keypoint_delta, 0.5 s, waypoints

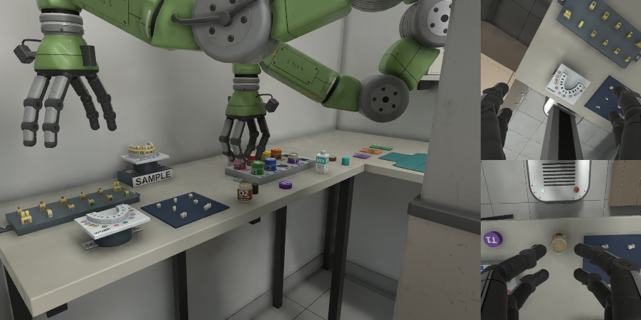R 13 187 752, 0 100 0, -71 0 -70, 34, tips 18 -25 146, 18 25 147, -18 25 147, -18 -24 147. L -276 95 548, 0 100 0, 23 0 97, 126, tips 18 74 147, 18 -74 147, -18 -74 147, -18 74 147. Base. Camera 304, 0 26 97, 100 -1 0

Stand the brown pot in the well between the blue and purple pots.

R497535508497501496504501503t500500500i500500500m500500500r500501500 L499500504499502498499500498
